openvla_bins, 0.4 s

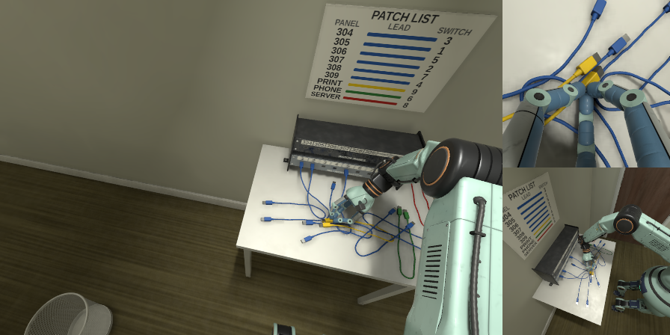R 304 181 793, -59 67 45, -37 -72 59, 2, tips 0 -10 146, 8 5 146, -8 4 146. Base. Camera 758, 0 -62 -78

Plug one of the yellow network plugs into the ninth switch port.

128 128 128 128 128 128 7 128 125 130 131 130 131 124 130 130 128 128 128
